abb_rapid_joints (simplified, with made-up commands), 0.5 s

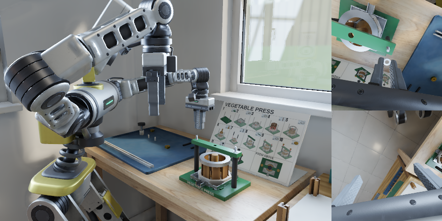R joints 147 62 -107 104 -55 115 -134, 330 -301 404, 0 0 -100, 0 100 0, 110. L joints 101 43 -89 103 -80 96 -65, 434 171 218, 0 -1 -100, -82 57 0, 14. Torso joints 346. Base. Camera 421 -934 535, -11 97 -22, 99 11 -2
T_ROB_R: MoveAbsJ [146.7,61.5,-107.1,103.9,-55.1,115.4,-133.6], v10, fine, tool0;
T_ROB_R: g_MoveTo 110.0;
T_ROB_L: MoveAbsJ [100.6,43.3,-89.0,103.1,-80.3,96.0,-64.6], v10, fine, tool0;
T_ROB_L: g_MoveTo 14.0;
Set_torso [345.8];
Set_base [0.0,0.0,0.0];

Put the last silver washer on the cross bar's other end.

T_ROB_L: MoveAbsJ [99.8,42.6,-89.3,104.6,-80.9,95.0,-62.6], v20, fine, tool0;
T_ROB_L: g_MoveTo 0.0;
Set_base [-0.1,0.0,0.0];
